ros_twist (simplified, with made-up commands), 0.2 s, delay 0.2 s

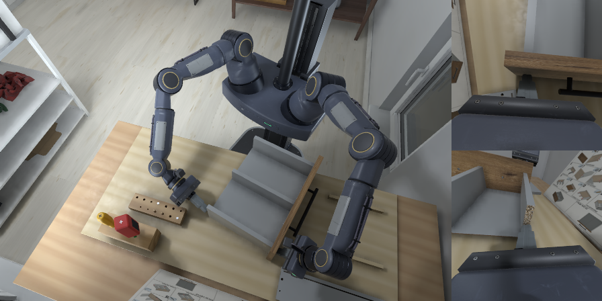R 628 84 59, 2 95 -30, 96 7 26, 0. L 594 381 79, 5 -48 -88, -99 -11 0, 0. Base. Camera 813 342 988, -39 -32 -86, -61 79 -2

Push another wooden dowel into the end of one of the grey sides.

right_twist: {linear: {x: 0.004, y: -0.042, z: -0.001}, angular: {x: 0.00, y: 0.00, z: 0.00}}
right_gripper: {position: 0.000}
left_twist: {linear: {x: -0.004, y: 0.032, z: 0.001}, angular: {x: 0.00, y: 0.00, z: 0.00}}
left_gripper: {position: 0.000}
cmd_vel: {linear: {x: 0.000, y: 0.000}, angular: {z: 0.00}}
